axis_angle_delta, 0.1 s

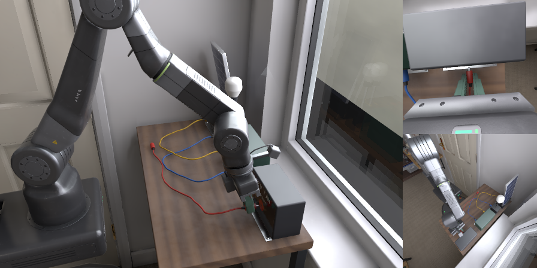R 536 -206 852, 24 -2 -97, -6 -100 0, 13. Camera 233 -812 1464, 24 82 -51, 96 -29 -1

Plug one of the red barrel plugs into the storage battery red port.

position: 0.9 -0.1 0.0; rotation: 0.07 -0.98 -0.17 0.1; gripper: 0.0
